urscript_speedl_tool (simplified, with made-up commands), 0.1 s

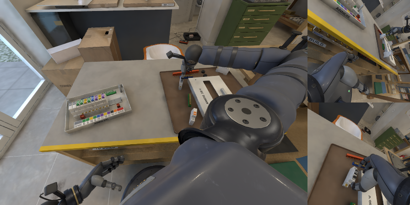R 177 449 553, 0 100 0, 23 0 97, 39, tips 15 10 124, 15 84 125, 7 44 74, -10 40 66, -22 40 59. L -133 521 56, 98 18 9, 16 -42 -89, 96, tips 15 12 123, 21 -106 124, 4 -106 125, -13 -107 122, -28 -104 102. Base. Head -43 53. Camera 546, 0 80 61, 100 0 0

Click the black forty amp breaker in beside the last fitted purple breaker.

right: speedl(in_tool([-0.002, -0.010, 0.061, 0.00, 0.00, 0.00]), a=5)
right: rq_move(168)
right: set_thumb([0.000, 0.010, 0.000])
right: set_index([0.000, -0.010, 0.000])
right: set_middle([0.000, 0.000, 0.000])
right: set_ring([0.000, 0.000, 0.000])
right: set_little([0.000, 0.000, 0.000])
left: speedl(in_tool([0.000, 0.000, 0.000, 0.00, 0.00, 0.00]), a=5)
left: rq_move(0)
left: set_thumb([0.000, 0.000, 0.000])
left: set_index([0.000, 0.000, 0.000])
left: set_middle([0.000, 0.000, 0.000])
left: set_ring([0.000, 0.000, 0.000])
left: set_little([0.000, 0.000, 0.000])
set_base([0.000, 0.000, 0.00])
set_head([0.00, 0.00])
